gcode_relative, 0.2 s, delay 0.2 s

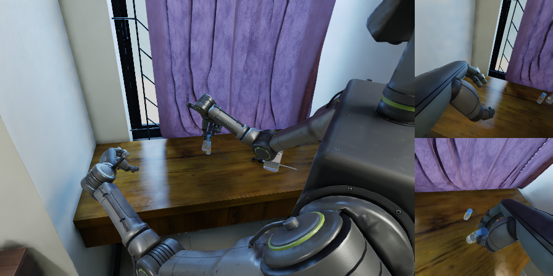R 692 -465 957, 10 11 -99, -5 -99 -11, 16, tips 19 38 148, 28 72 149, 8 73 149, -12 51 67, -26 49 61. L 785 -29 1022, 0 -74 -67, -95 20 -23, 65, tips 18 -14 148, 28 -97 149, 8 -97 149, -12 -48 78, -26 -47 71. Camera 133 445 1638, 44 -71 -54, -84 -54 4

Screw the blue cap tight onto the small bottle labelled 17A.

T1 G91 G1 X-10.6 Y-41.6 Z-13.3 A-1.5 B1.6 C0.6 S0.9
T1 M100 (thumb) -0.2 1.0 -0.1
T2 G91 G1 X0.0 Y0.0 Z0.0 A0.0 B0.0 C0.0 S65.1
